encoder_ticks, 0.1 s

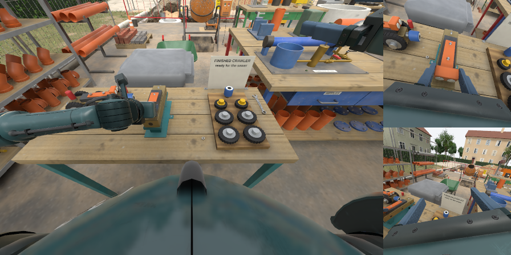R joints 19 72 22 139 -113 55 12, 432 -276 1252, 93 35 -7, 36 -86 36, 110. L joints 73 52 -83 135 25 -85 -97, 478 167 974, 80 0 -59, 0 -100 0, 53. Torso joints 372. Base. Head 0 50. Camera 106 0 1295, 64 0 -77, 0 -100 0
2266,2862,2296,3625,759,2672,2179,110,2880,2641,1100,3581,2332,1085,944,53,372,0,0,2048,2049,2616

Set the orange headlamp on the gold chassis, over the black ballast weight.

2266,2862,2297,3625,759,2672,2179,110,2878,2641,1098,3581,2328,1086,945,46,372,0,0,2048,2049,2616
